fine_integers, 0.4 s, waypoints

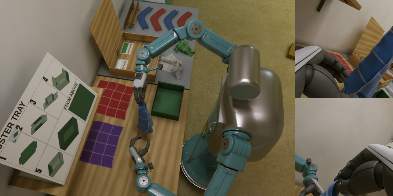R 517 119 363, -25 60 -76, 18 80 57, 0, tips 14 41 125, 21 51 126, 6 50 126. L 480 235 185, -24 -94 -24, -97 24 0, 36, tips 15 -22 125, 21 -72 126, 4 -73 126. Base. Camera 358 618 1256, 13 -50 -85, -97 -25 0
51694,11860,36262,-1338,-26982,-8970,0,1382,4144,12530,2124,5138,12565,566,5035,12623,47971,23469,18517,11812,-15129,9198,3557,1516,-2176,12468,2095,-7215,12566,412,-7250,12559,0,0,0

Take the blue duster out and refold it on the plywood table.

51690,11842,36272,-1330,-26982,-8972,0,1864,7292,11050,1916,3262,11637,495,3869,12025,47982,20447,18337,12240,-14709,9730,2288,1526,-2728,12468,2094,-6662,12568,414,-6705,12565,-15,-2,0
